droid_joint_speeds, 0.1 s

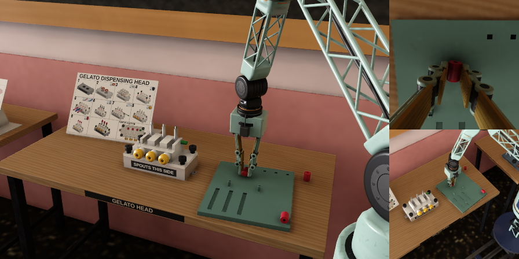R joints 50 46 115 -10 15 52, 469 -556 51, 0 -7 -100, -100 4 0, 24. Torso joints 229. Base. Camera 206 712 765, 32 -86 -40, -93 -36 2

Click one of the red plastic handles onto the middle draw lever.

[0.01, -0.14, -0.17, 0.72, 0.36, -0.40, 0.92, 0.000, 0.000, 0.000, 0.00]
